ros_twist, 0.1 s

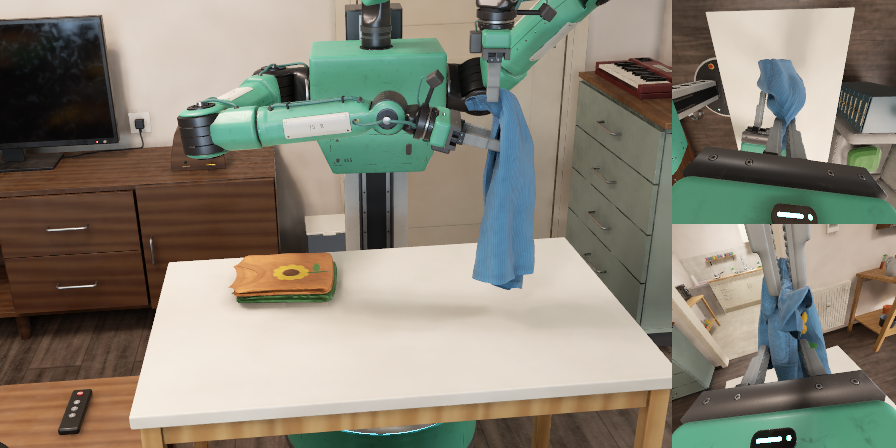R 549 203 1127, 11 96 -26, 99 -12 -1, 45. L 566 192 1221, 0 0 -100, 99 -12 0, 7. Base. Camera 2009 -78 1586, -92 -2 -39, 0 100 -3

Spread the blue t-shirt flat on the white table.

right_twist: {linear: {x: 0.000, y: 0.000, z: 0.000}, angular: {x: 0.00, y: 0.00, z: 0.00}}
right_gripper: {position: 0.045}
left_twist: {linear: {x: 0.000, y: 0.000, z: 0.000}, angular: {x: 0.00, y: 0.00, z: 0.00}}
left_gripper: {position: 0.008}
cmd_vel: {linear: {x: 0.000, y: 0.000}, angular: {z: 0.00}}
